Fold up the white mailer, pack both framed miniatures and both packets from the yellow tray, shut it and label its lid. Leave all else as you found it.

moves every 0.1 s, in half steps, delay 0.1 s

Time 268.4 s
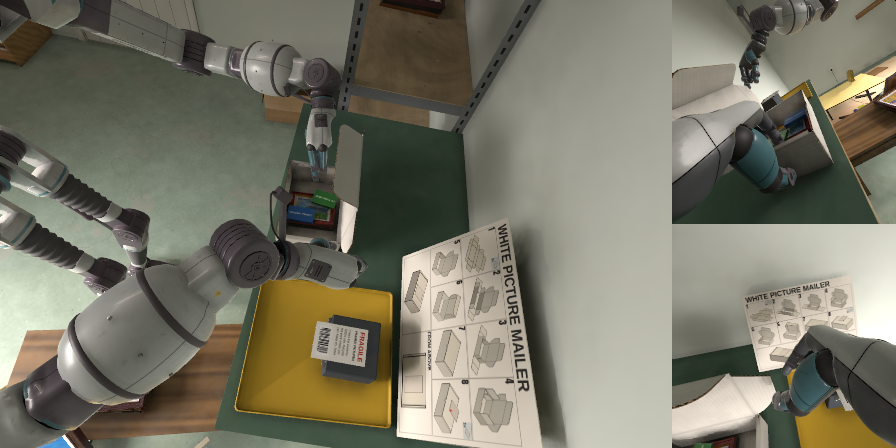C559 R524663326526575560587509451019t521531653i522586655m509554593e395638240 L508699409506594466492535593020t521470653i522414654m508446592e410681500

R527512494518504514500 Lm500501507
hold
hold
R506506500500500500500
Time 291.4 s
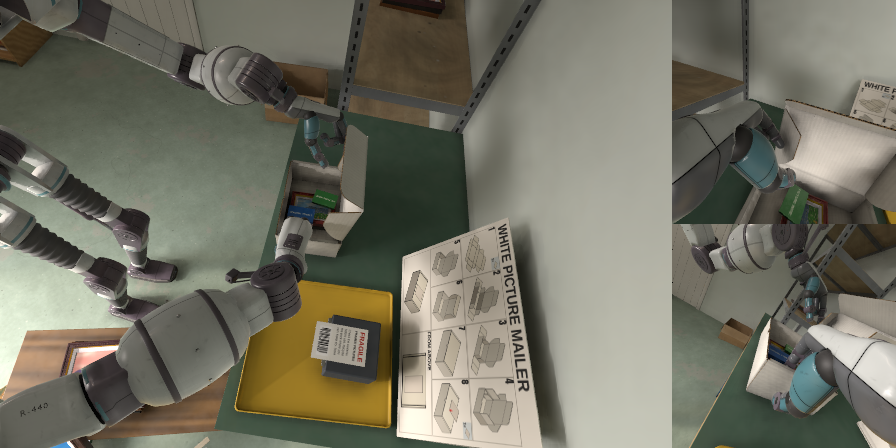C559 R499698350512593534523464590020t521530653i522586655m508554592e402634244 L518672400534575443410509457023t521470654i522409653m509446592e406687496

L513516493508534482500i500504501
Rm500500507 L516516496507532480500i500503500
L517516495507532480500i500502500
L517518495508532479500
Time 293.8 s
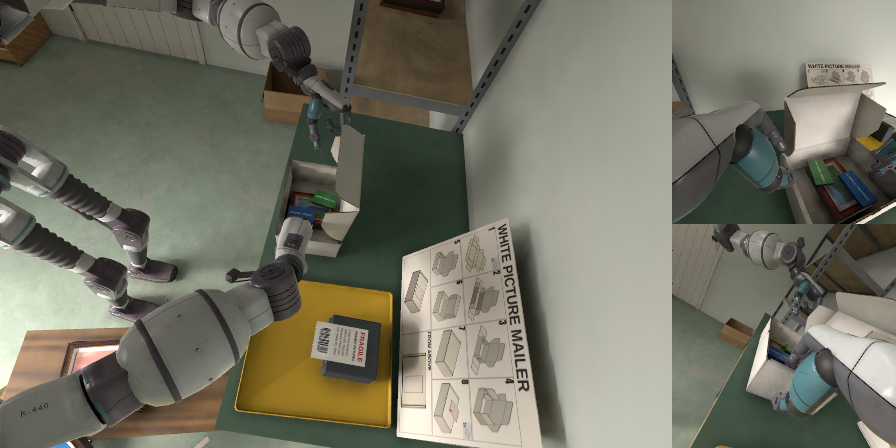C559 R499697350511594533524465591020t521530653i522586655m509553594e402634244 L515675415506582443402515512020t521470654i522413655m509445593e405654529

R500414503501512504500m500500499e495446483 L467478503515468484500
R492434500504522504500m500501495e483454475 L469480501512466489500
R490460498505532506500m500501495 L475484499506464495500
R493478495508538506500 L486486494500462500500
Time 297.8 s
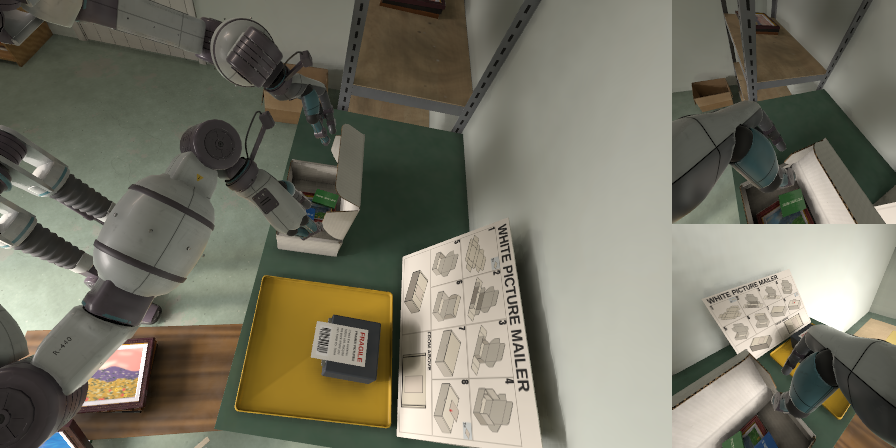C559 R505660348550579535545511411021t521530653i522586655m509555593e412646259 L513659409550577460471471409020t521470654i522413655m509445593e431664493

R511492503517534509500e529512544
R508494503514532509500e528512542
R506494503508522506500
hold
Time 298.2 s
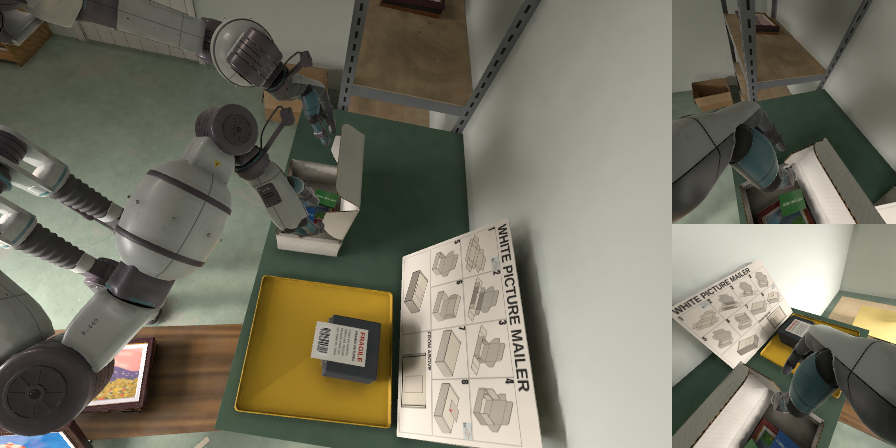C559 R507658348554578533522524406021t521530653i522586655m509555593e417648267 L513659409550577460471471409020t521470654i522413655m509445593e431664493

hold
hold
hold
R500500500
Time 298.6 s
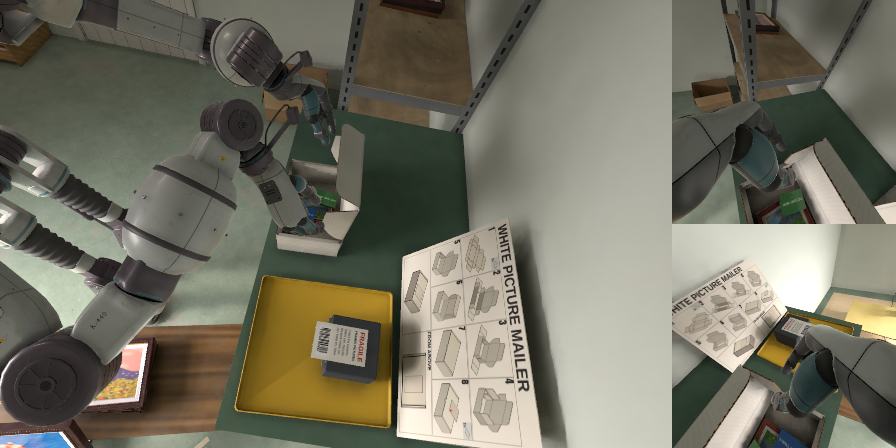C559 R508658348554578531518526405021t521530653i522586655m509555593e418649269 L513659409550577460471471409020t521470654i522413655m509445593e431664493

L499500501
R496498498 L496496501e501492504
R494496500 L496494501e501490507
L496496501e501492504
L497500500e501498501
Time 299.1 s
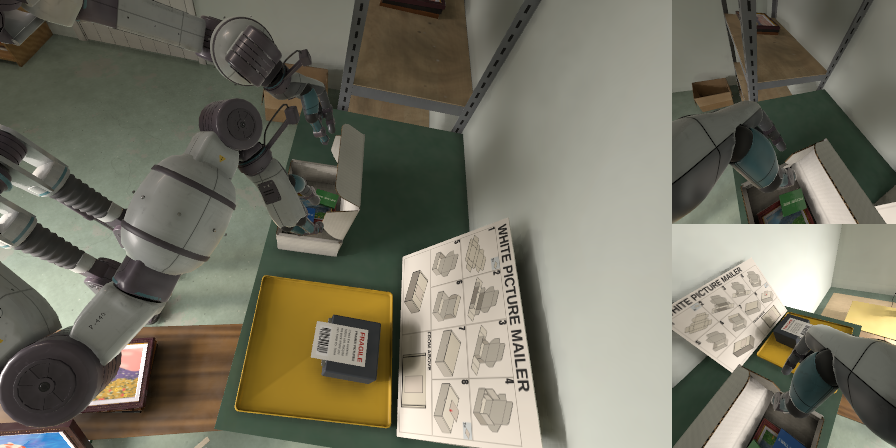C559 R507657348554578531518526405021t521530653i522586655m509555593e418648268 L512658409550577460471471409020t521470654i522413655m509445593e431663493

hold
hold
R521506500t500501500i500498500 L521506500t500497500i500504500
R543514499t500504500i501495500 L543512499t500494500i501507500
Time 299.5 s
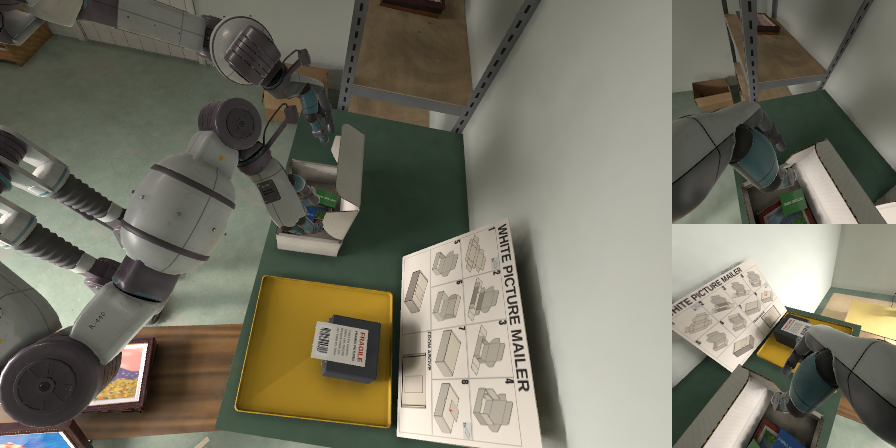C559 R507657348554578531518526405021t521530653i522586655m509555593e418649268 L512658409550577460471471409020t521470654i522413655m509445593e431663494

R557520500 L557518500501500499500t500494500i501507500
R554518500500500497500t500504500i501495500e511496512 L554518500t500494500i501507500e507494493
R533510500t500503500i500495500 L533512500t500495500i501507500
Rt500503500 L511502500t500495500i501507500
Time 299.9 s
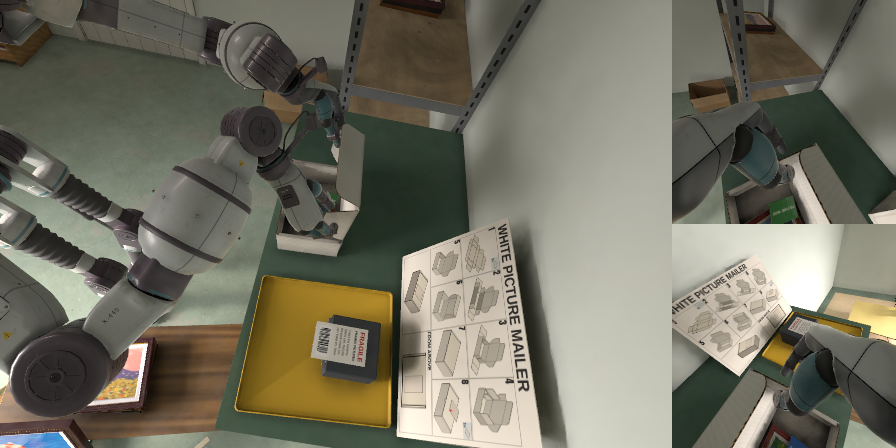C559 R517661348554578531518526405014t522534653i523581655m509554593e420649271 L522661409550577461471472409010t521464654i523421655m509445593e433663491

Rt500503500i500495500 Lt500494500i501507500
Rt500504500i501495500 Lt500494500i501507500
Rt500504500i501495500 Lt500494500i501507500
R503502500t500504500i501495500 Lt500494499i501506499
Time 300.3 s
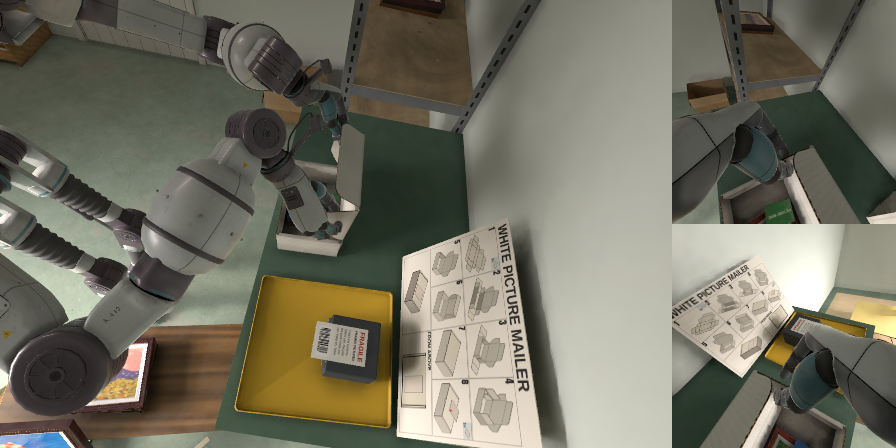C559 R518660348555578531518525405008t522537653i524575655m509554593e420648271 L523661409550577461471472409000t522457654i524430656m509445593e433662491

Rt499504500i500495500 Lt500494499i500503499
Rt499504500i500495500 Lt501486495i502515495m500500498
Rt499504500i500495500 Lt503473489i505528488m500501496
Rt500504500i501495500 Lt505464482i508539479
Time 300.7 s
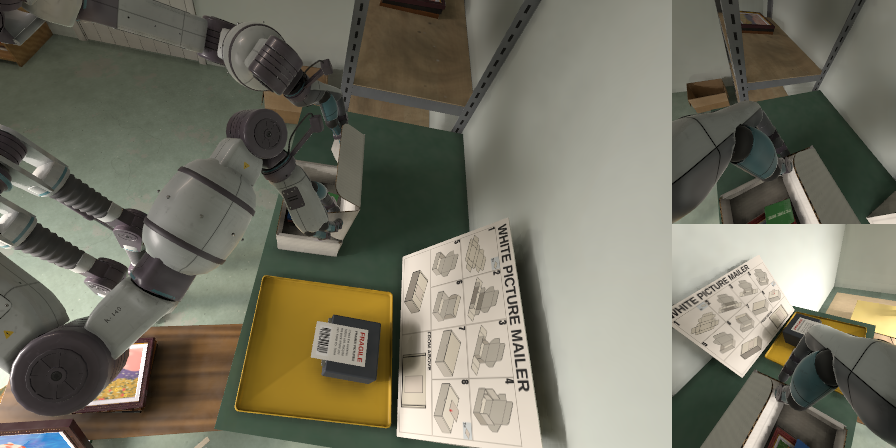C559 R518661348555578531518525405000t521542653i524569655m509554593e421648271 L523662409550577461471472408000t521453653i525433656m509445593e433662491

Rt500504500i500499500 Lt505465483m500500496
Rt501505499i501493498 Lt506465483i508538479m500500496
Rt502519493i504478491m500500497 Li508538480m500500496
Rt504533485i506468483m500499496 Lm500500496
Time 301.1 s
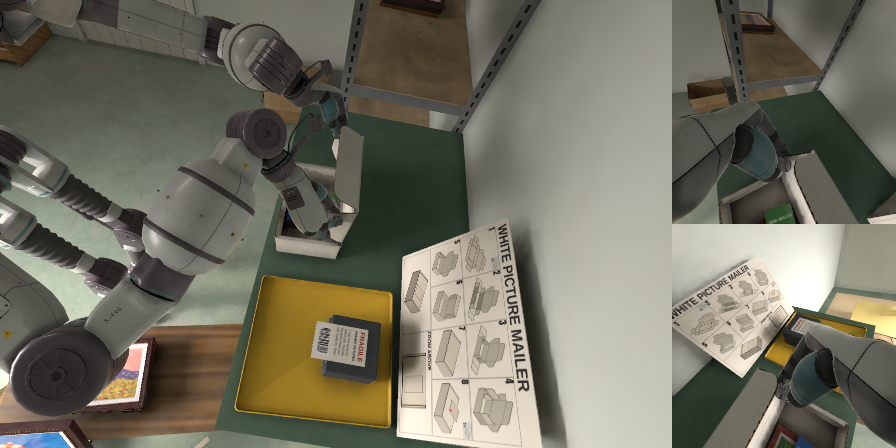C559 R518660348555578531518525405000t521544654i525566655m509554593e421648271 L523662409550577461471472408000t521451652i525435655m509446587e433662491

Rt505538482i507465480m500500496
Rt504536483m500500496 Lm500500496
Rt505533485i507464480m500500496
R498500507504500499500t505530486i507466482m500500496 L496502496496500498500t505468485i507536481m500500497
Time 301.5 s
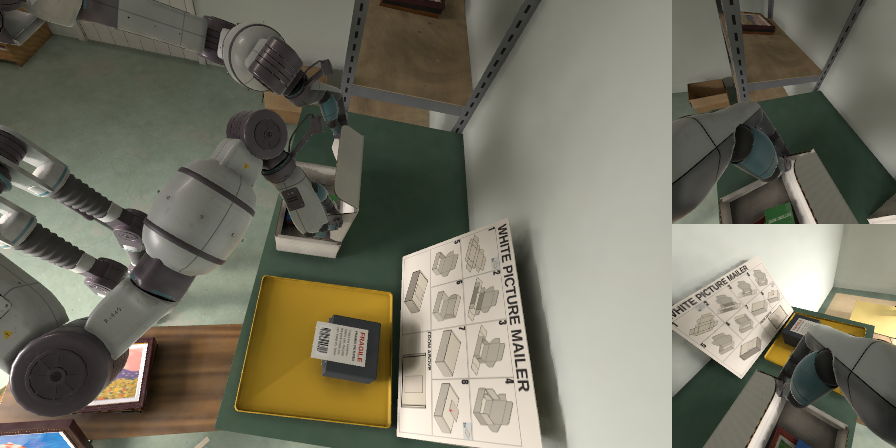C559 R518661348555578531517525405000t521548652i525566655m509554588e421648271 L523662409550577461471472408000t521451652i525434655m509446583e433662491

R494504517512510495500t504526489i506469485m500500496 L491504487486494494500t505472487i506532484m500499498
R488506525519518488500t504524491i506472487m500500496 L481508479479488486500t505474489i506530486m500499498
R479512527519518480500t503522492i505474488m500500496 L472514482481488477500t504476490i505528487m500498498
R473518524515512472500t503521492i505474489m500500497 L464520487484494468500t504476491i505527489m500499499
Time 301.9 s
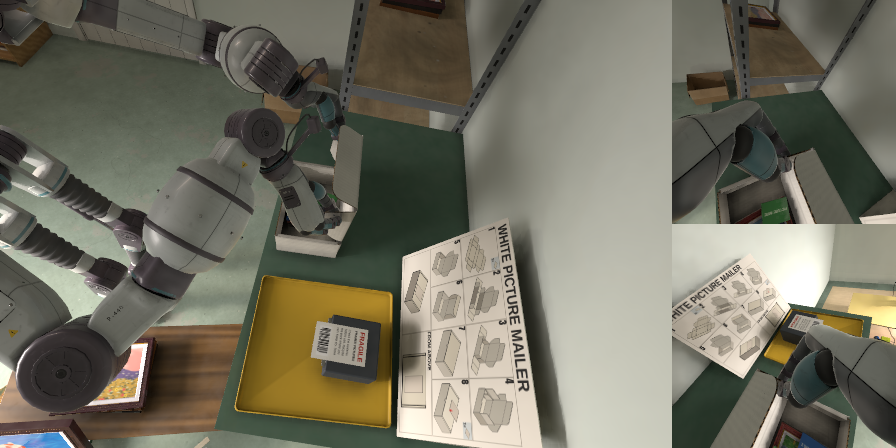C559 R517661349560574531512531405000t521547652i525567655m509554583e420651273 L522662408556572458475467409000t521452653i525434655m509445580e431666491

R465522521509506465500t503520492i505475489m500501497 L459526488489498464500t503477491i505526489e442538537
R464526520506502462500i504476490e450558486 L459528491490500463500t503478491i505525489e436538540
R464530517505498461500t503519493m500501499e435574489 L462532491490504463500t503477491i505524490e423552535
R463536515505492461500i504476490e421586488 L462538494487510463500t503478492e405566530
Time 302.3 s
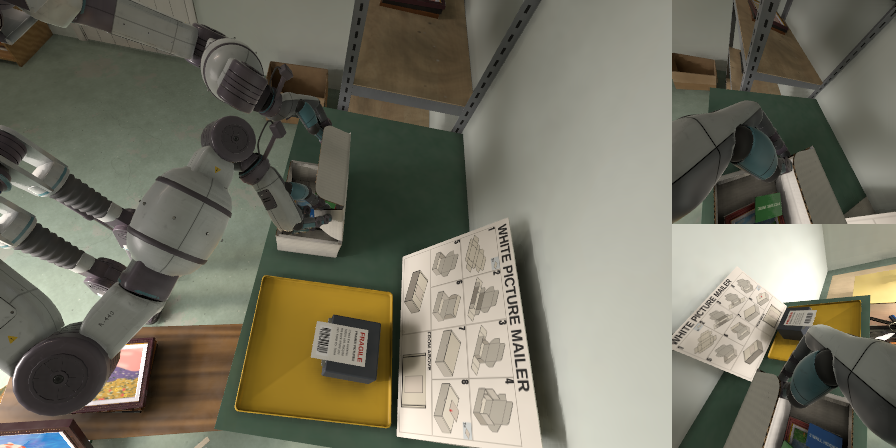C559 R511663352577556529511533406000t521547652i525567656m509555579e413661272 L515665407573554458472467410000t522453653i525433656m509444578e421673497

R463538513506488459500e410584485 L463542496487514463500e392568531
R464540511506486459500e402580482 L466544496487516463500e385564529
R468544510506482462500t503520493i504477491e395572480 L472544496489520464500t502477491i504523490e384552530
R471546507506478465500e391562475 L476546498489524467500t503476491e385540532
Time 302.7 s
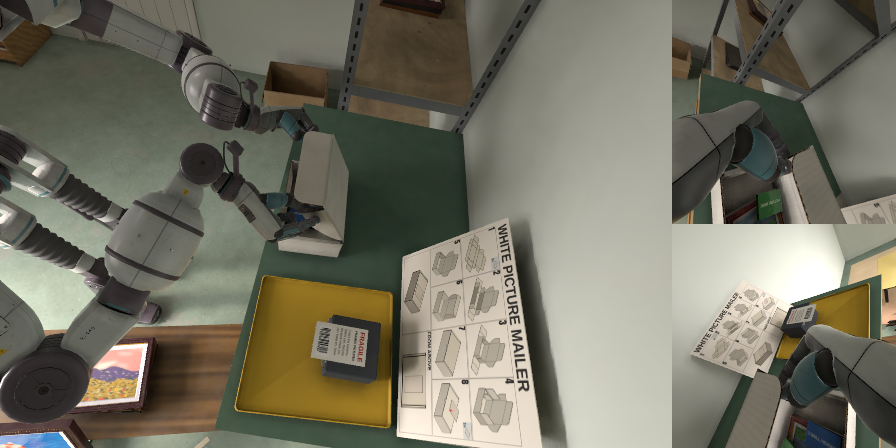C559 R504669353588534533524530407000t521545653i525567655m509556579e396677269 L508671408581531451459471414000t521455654i525433656m509444578e401686502

R476546503504474466500e389548471 L480546502491526470500e390530533
R480544502501470466500t500519493i497475489e392538468 L483544502494528470500e394524529
R482544501497470467500e398530474 L483542502497530470500e401522520
R482548501496470471500e406530483 L484548501500528473500e406524507
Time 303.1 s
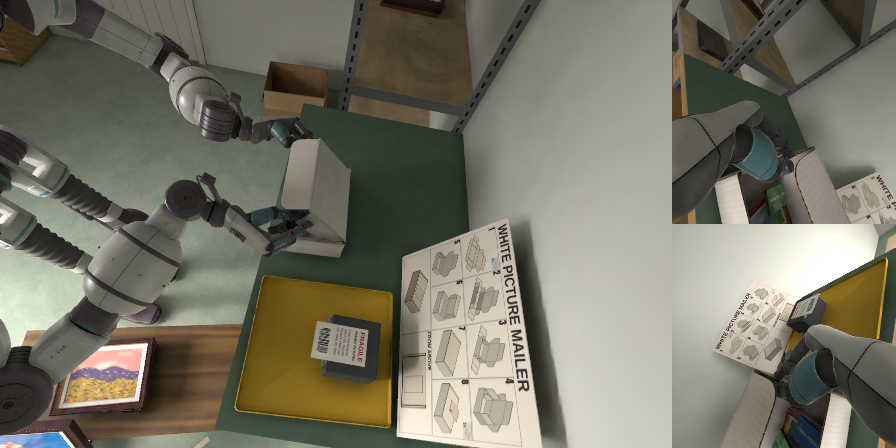C559 R500677352588513546542524412000t524545653i532569657m509556579e375688264 L504679409578512439442477422000t523455654i530432656m509444578e380693508

R484556501495474480500t505521493e417530495 L487550501502524479500e417530489
R487558501495480486500t507523492i504477490e435524500 L490548498503520486500e431530481
R494534503497486494500e462514503 L496524496t505476492i499526490e462518486
R501506504499492501500e486506502 L502496496501506501500e494504497
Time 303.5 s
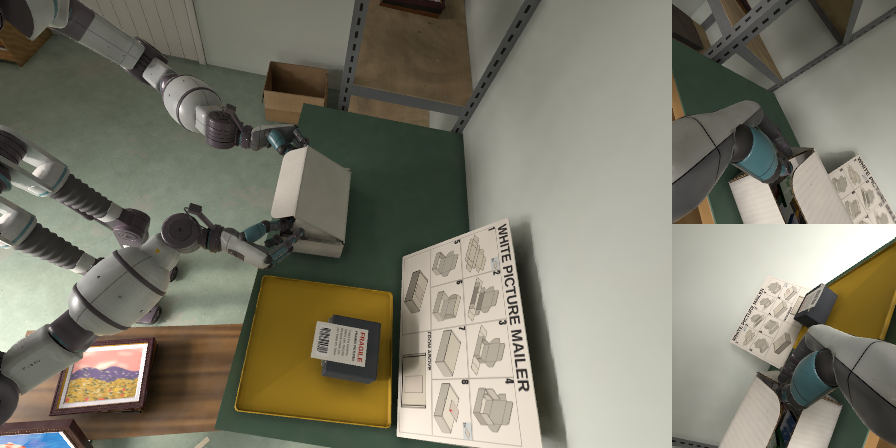C559 R496685352582502558557512419000t520541654i525567655m509556579e359694263 L501688410570503429430488430000t520456654i530431656m509444578e363699507

R507474505500496508500i504479492e504502504 L509466495502504509500t508475491e521490508
R510462505499496514500e513500505 L510460493502504511500e531486510
R508468506 L507470493502504509500t510474491i503523491e525488510
Rt500524492i499477490 L502490493
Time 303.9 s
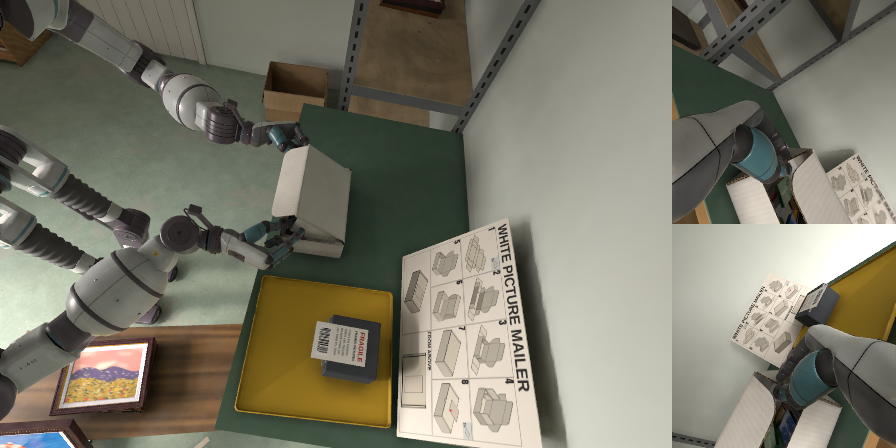C559 R497683351581506558557514419000t525542654i530568656m509556579e358695265 L502683411569506428429486431000t519457654i525432656m509444578e364700505

hold
Li500526489
hold
Rt503516495i502485495 L500498494501502499500t505477492i500524490
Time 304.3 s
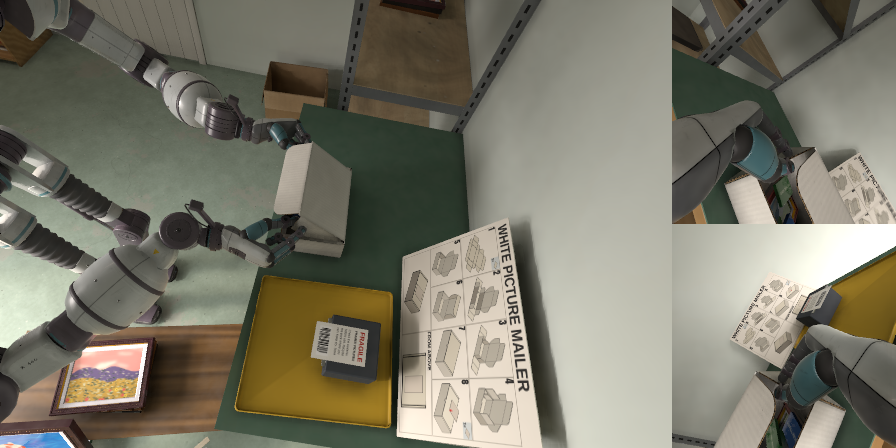C559 R497681351581507559557515419000t521542654i525568655m509556579e359695265 L502682411569508428430485430000t520456654i525431656m509444578e365699506

Rt501504499i501497499e496506504 L497500494506492500500t509478492i504521492e487526465
Rt500499500i500501500e488512511 L496498493508484500500t509479493i504520493e479544435
R498504504e487514515 L496498493508480500500i503519493e483544428
R499502501i500501500e487512512 L497496497508478500500t507482494
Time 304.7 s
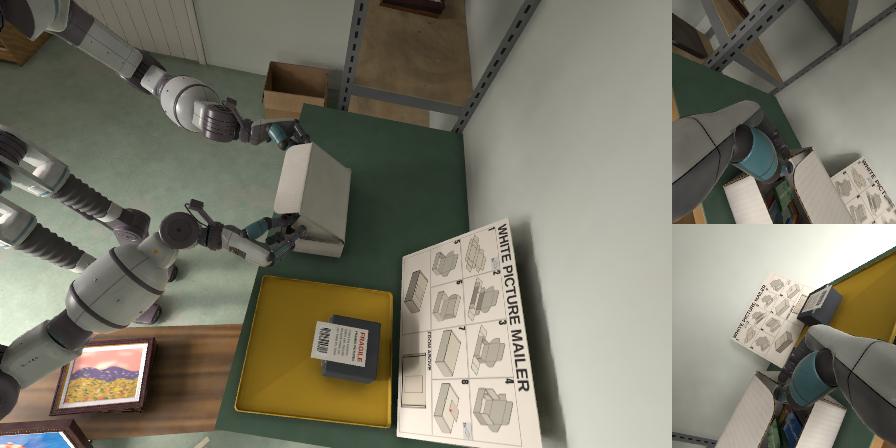C559 R497681352580507559558515420003t522539654i525569656m509556579e358697267 L502682411574510433435487425000t521455654i526431656m509444578e362704499

Rt500500499e487514515 L499500499510478502500
R499502501t499497499i499503499e485516516 L499500499508480500500i502518494
Rt499494499i498509498m500499505e486516518 L499500499506488500500i502516494
R492502500t499492499i498514498m500501506e479516519 Lt505483495
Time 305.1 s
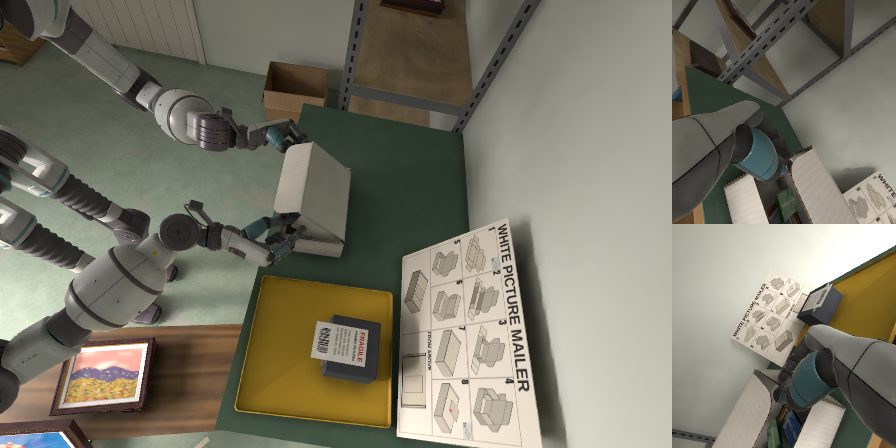C559 R497681352580507560559515420005t522538654i525571656m509556579e355699270 L502682411583514446447492416000t523454653i525433656m509444578e361710487

R476500498t500492500i498513500m500499505e461522522 L500500500
R458498492t501491500i499510500m500497506e441526524
R447498475t501491500i499508500m500498506e423524519
R447494459497500500500t500492500i499507500m500499505e425504492
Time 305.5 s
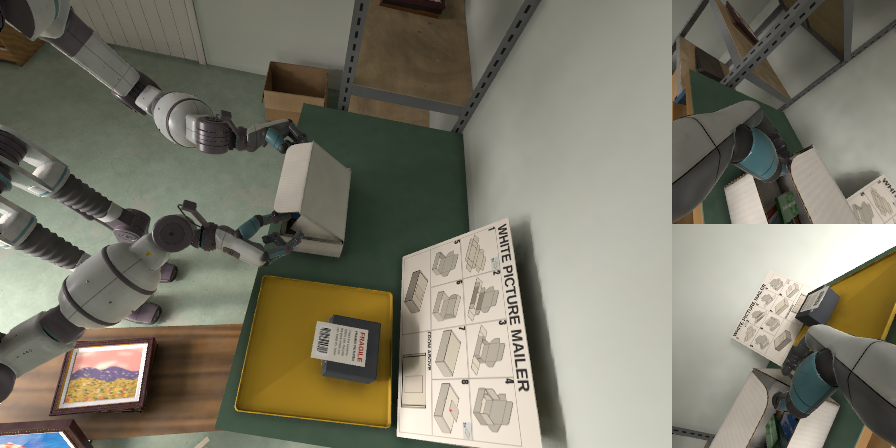C559 R492681352579508560559515421021t521528653i522586654m509554586e348703274 L502682411584514448449493414000t523454654i525434655m509444578e361711485

R452488454489498500500t499496500e447478457
R462482462479494498500t500499500m500501502e472458434
R475480482468492497500t500501500m500501503e499454433
R486478499463490498500m500501502e520456441
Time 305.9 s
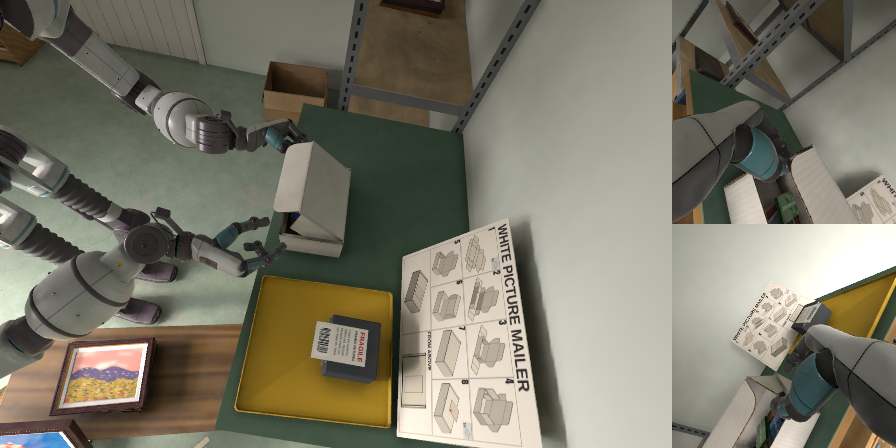C559 R482679344578512561560509421031t521522653i522593654m509553591e336700267 L501682411584514448449493414000t523454654i525433655m509444578e361711485

R491476511460488498500e532458449
R494478514460488498500e536458453
R495476515460488498500e537458458
R495478515462488497500e538458462 Lt503484495
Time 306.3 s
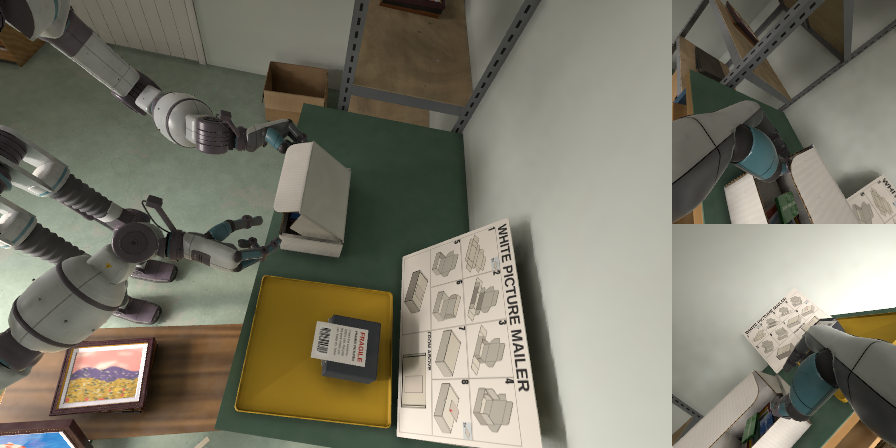C559 R480675345574528561566487426031t521522653i522593654m509554593e341692256 L501682411584514448449493414000t524454654i525433655m509444578e361711485

R495478515462488497500e540458464
R494478517462488500500e540458466
R494476517462488500500e541458471
R494478517460488498500e541458473
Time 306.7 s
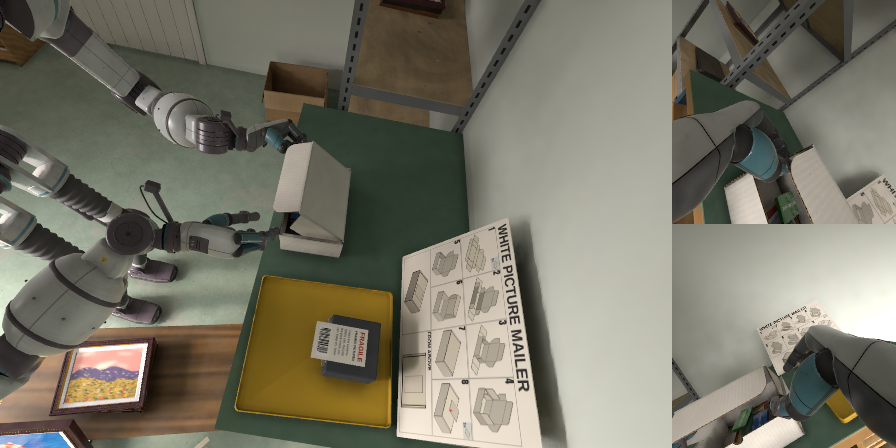C559 R478671348571543556570467437031t521523653i522593654m509554593e349684249 L501682411585514448449493414000t523454654i525433655m509444578e361711485

R495480518460488498500e542462478
R495478518462488500500e543462482
R495478518462488500500e545462484
R495478518462488500500e547464487
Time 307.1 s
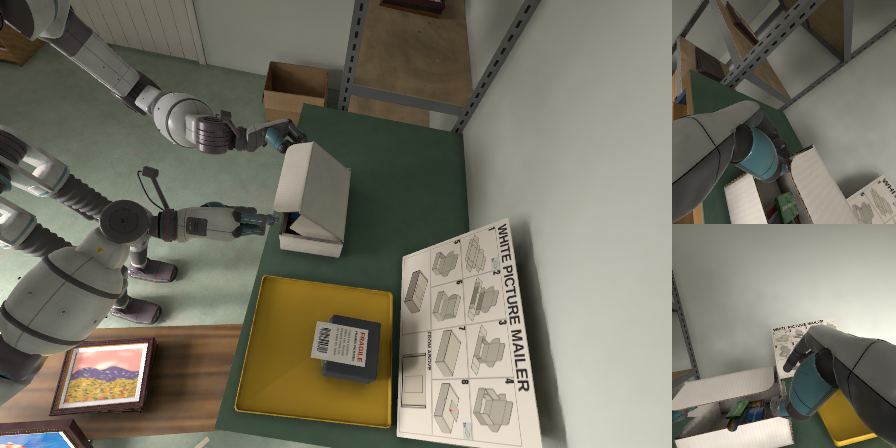C559 R477667351567557547574451454031t521523653i522593654m509554593e358676245 L501682411585514448449493414000t523454654i525433655m509444578e361711485

R496478520462488500500e550464492
R498478524460488501500e554466497
R499478525460488501500e559466503
R500480527460490504500e566468507
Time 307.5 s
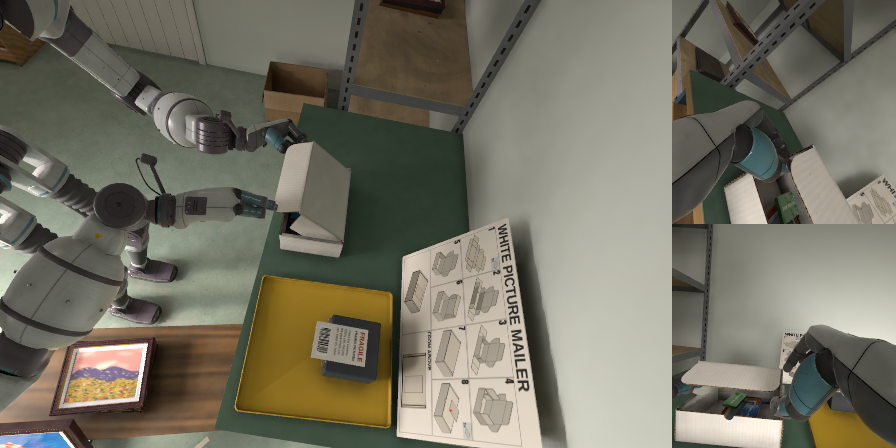C559 R476663355564568535577441475031t521523653i522593654m509554593e368670243 L501682411585514448449493414000t523454654i525433655m509444578e361711485

R504478531463490507500
R508478539463490510500
R515482546464492514500
R525482553468496521500e616470562
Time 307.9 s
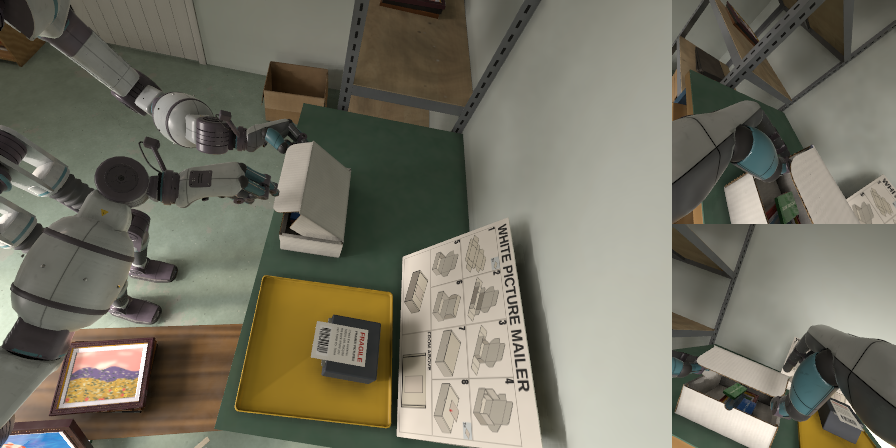C559 R477660360560578519580440497031t521523653i522593654m509554593e382664247 L501682411585514449449493414000t523454654i525433655m509444578e361711485

R540486564479502530500e628472584 Lt502485495
R549490572487508536500e627476603
R553496573494512538500e620468607
R555494572497514538500e607460605
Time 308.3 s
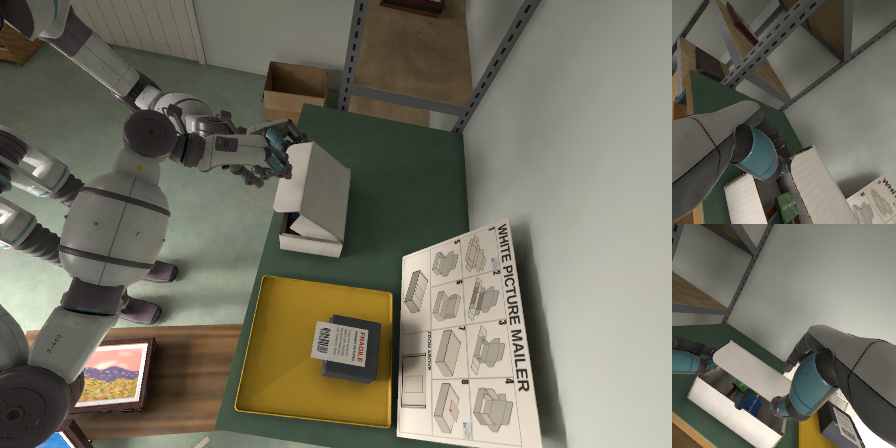C559 R484658372544590505590456505031t521523653i522593654m509554593e406659262 L501682411585514449449493414000t523454654i525433655m509444578e361711485

R558496569497514538500e594464609
R558494569497514538500e581472613
R556502570498514537500e570476612
R547510563499512531500
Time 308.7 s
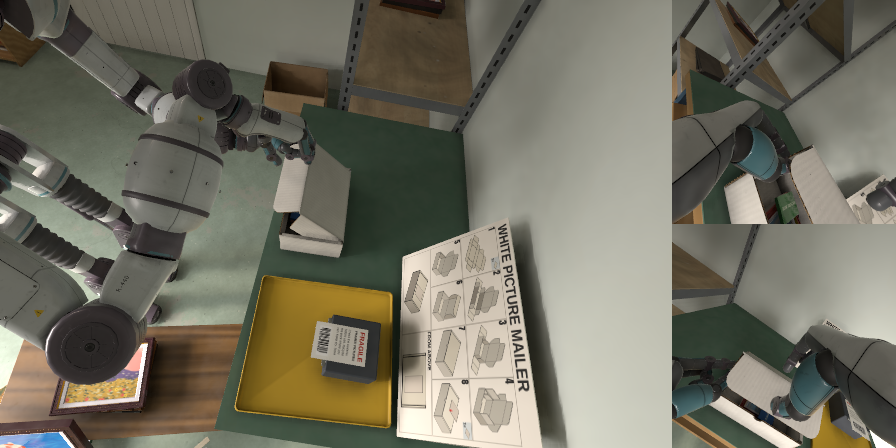C559 R494658386518598501598482496031t521523653i522593654m509554593e426652285 L501682411585514449449493414000t523454654i525433655m509444578e361711485

R527530538
R509538513500502500500
R499530499 L499500499
hold
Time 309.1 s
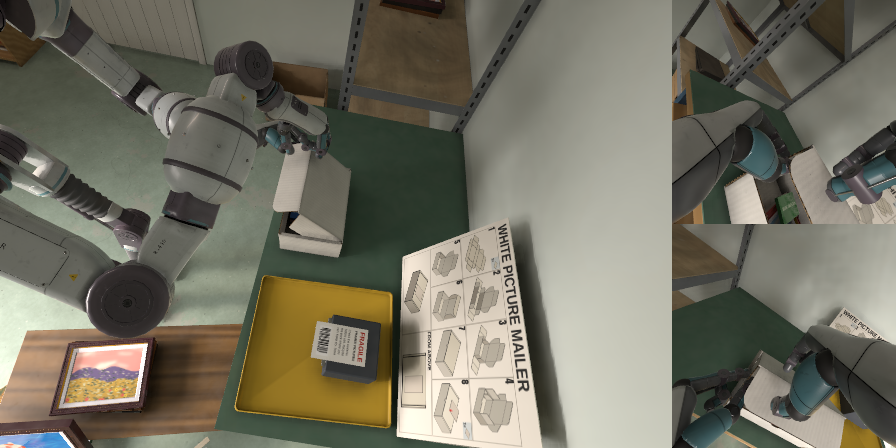C559 R500663395504600499599496491031t521523653i522593654m509554593e432652298 L502682411584514448449493414000t523454654i525434655m509444578e361711485

hold
hold
hold
Lt501486495i502514495
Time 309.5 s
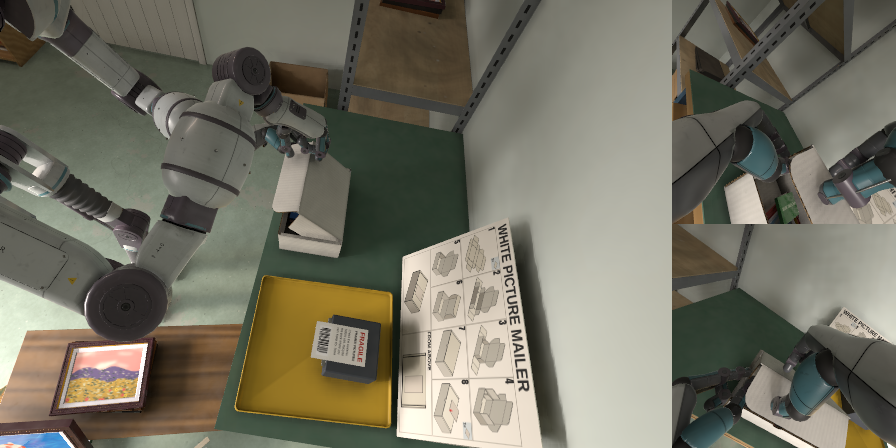C559 R500664394505600500599495491031t521523653i522593654m509554593e432653297 L501682411584514448449493414000t523454653i525433655m509444578e361711485

Lt501494498i501506498
Lt500501500i500500499
Li500499500
hold
Lt500501500i500499500
Lt500502500i500499500
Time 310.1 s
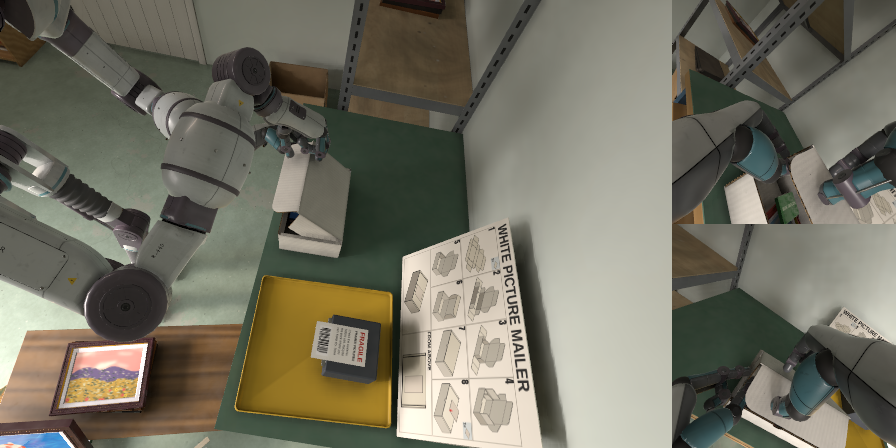C559 R500664394506600500599494491031t521523653i522593654m509554593e431653297 L501682411584514448449493415000t523456654i525431656m509444578e361711486

Lt500505499i499494499m500501502
Lt499508500i498489499m500500502
Lt499510500i498487500m500501508
Lt499510500i498488500m500501505
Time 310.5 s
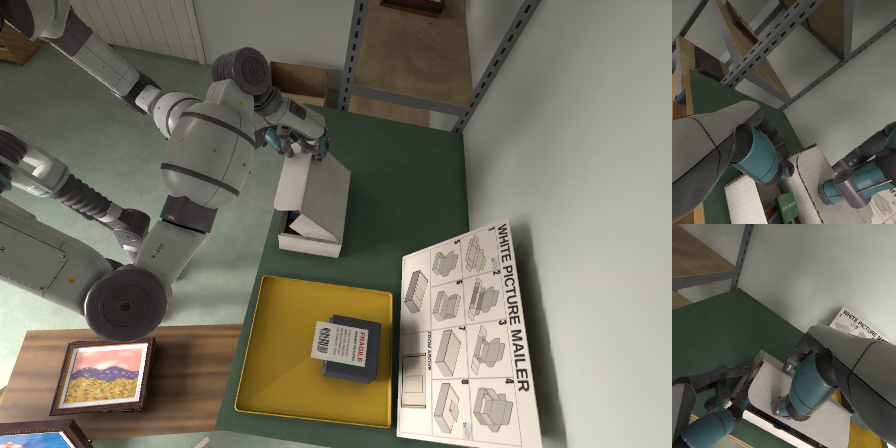C559 R500664394506600500599494491031t521523653i522593654m509554593e431653297 L501682411584514448448493415005t522460653i524426655m509445580e361711486

Lt500510500i499490500m500501509
Lt500511500i499491500m500500507
Lt500509500i499492500m500500506
Lt500505500
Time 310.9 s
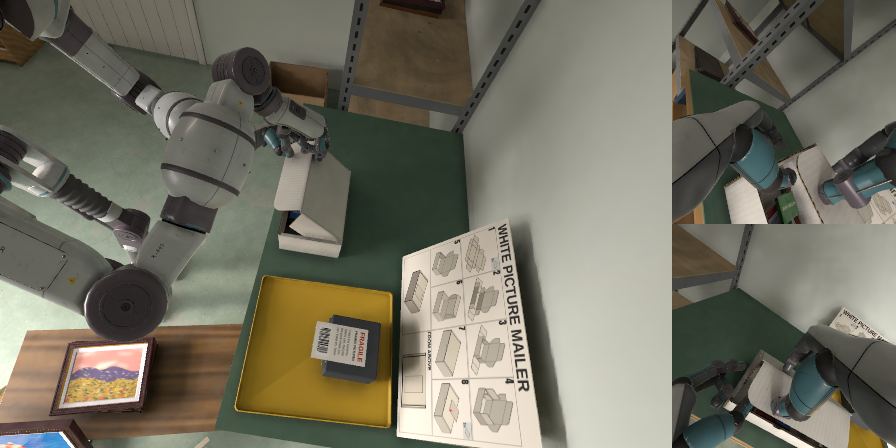C559 R500664394506600500599494491031t521523653i522593654m509554593e431653297 L501682411584514448448493415024t522473653i522412655m509446590e361711486

Lt500501500
Lm500500501
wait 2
Ri500500501
hold
L499500501
hold
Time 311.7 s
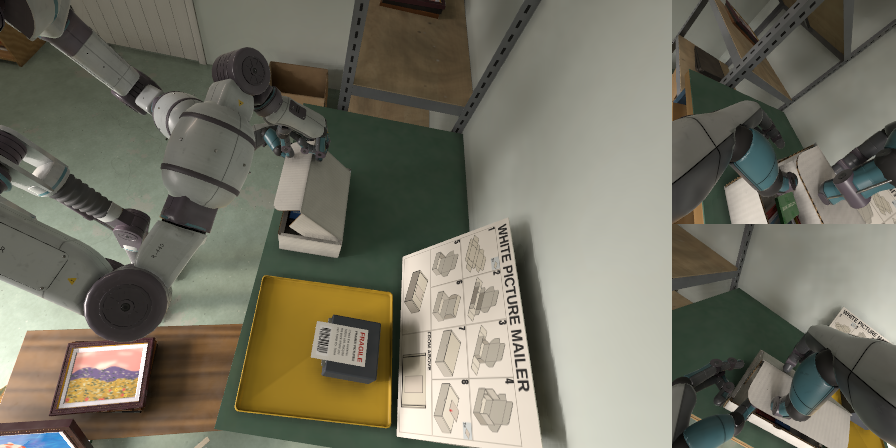C559 R500664394506600500599494491031t521523653i522594655m509554593e431653297 L501682411584514448448493415031t521477653i522407655m509446593e361711486

hold
Ri500499499 L499500499
L486500502
L469500507
L456500524
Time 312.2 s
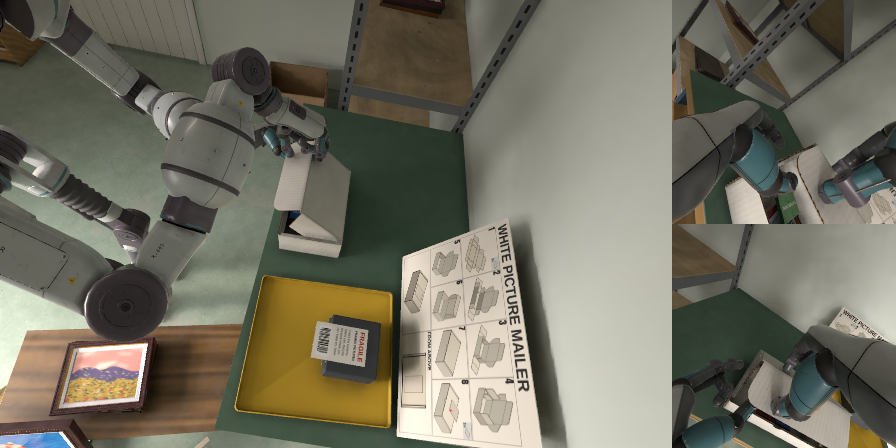C559 R500664394506600500599494491031t521523653i522593655m509554593e431653297 L500682411584514448448493415031t521477653i522407655m509446593e360711486

L453498540e453484543
L462496554506504500500e463466572
L478492558514510501500e480448597
L495492548521518502500
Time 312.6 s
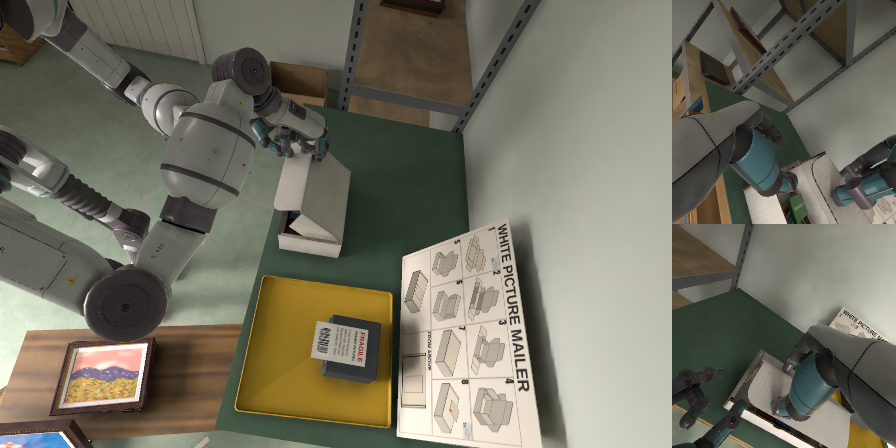C559 R500664394506600500599494491031t521523653i522593654m509554593e431653297 L491682418584515447448494415031t521477653i522407655m509446593e351708495

Ri500499500 L506494530525522504500
L514496515531524504500
L515496508532526506500e551416591
L518494508532526506500e556410587
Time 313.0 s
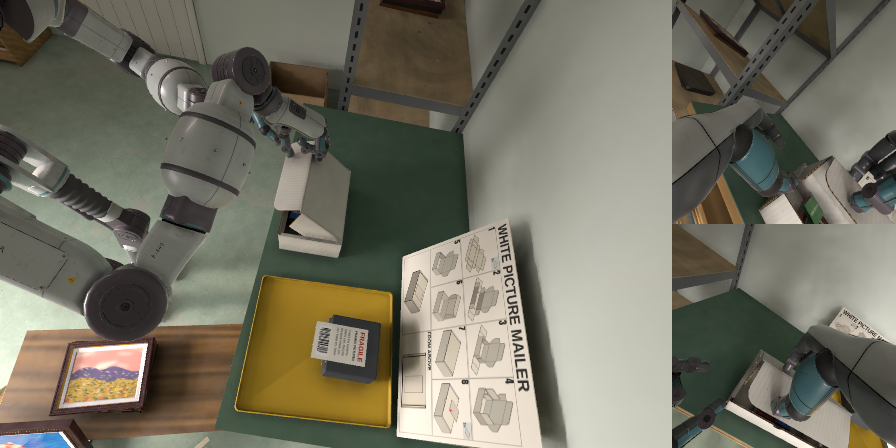C559 R500664394506600500599494491031t521523653i522593654m509554593e431653297 L492681425575526440436507423031t521477653i522407655m509446593e355694515

L520494507531526504500e556408579
L520496504531526504500
L518496502531526504500
L518494502532526506500
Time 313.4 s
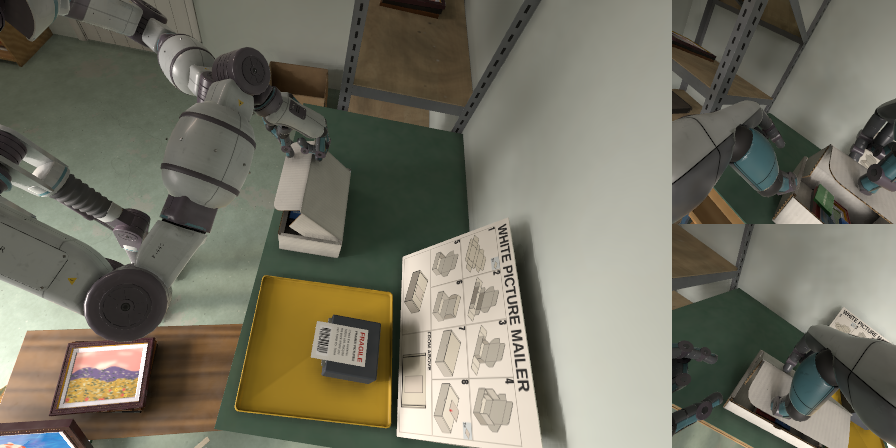C559 R500664394506600500599494491031t521523653i522593654m509554593e431653297 L495681426563542435424520439031t521477653i522407655m509446593e366677530

L518494502532526506500
L518494502531526504500
L520496501531526504500
L520496501531526504500
